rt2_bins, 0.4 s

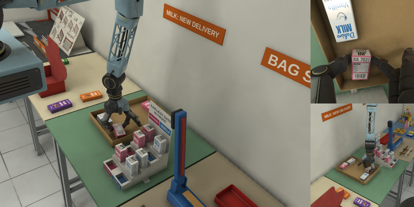R 595 161 43, 8 -2 -100, 95 -31 8, 43, tips 0 -37 176, 30 108 170, 0 29 178, -30 104 172. Camera -39 -698 925, 59 57 -57, 73 -67 8

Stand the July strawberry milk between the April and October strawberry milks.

0 128 128 180 128 128 128 208 128 128 128 128 128 128 128 128 128 128 128 128
